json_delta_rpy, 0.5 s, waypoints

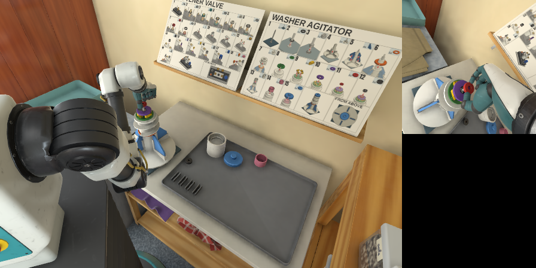R 471 -283 278, 0 0 -100, 94 -35 0, 14, tips 17 26 107, 17 66 108, 6 45 64, -10 42 58, -22 41 52. Base. Camera -299 -286 820, 70 -22 -68, -27 -96 3

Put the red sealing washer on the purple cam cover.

{"arm": {"position": {"x": -0.1, "y": 0.7, "z": -11.0}, "grip": 0.00, "thumb": {"thumb_x": 0.1, "thumb_y": 1.9, "thumb_z": -1.1}, "index": {"index_x": 1.2, "index_y": -4.4, "index_z": -1.4}, "middle": {"middle_x": 0.0, "middle_y": 0.1, "middle_z": 0.0}, "ring": {"ring_x": -0.2, "ring_y": 0.2, "ring_z": -0.1}, "little": {"little_x": 0.6, "little_y": -0.8, "little_z": 0.5}}}
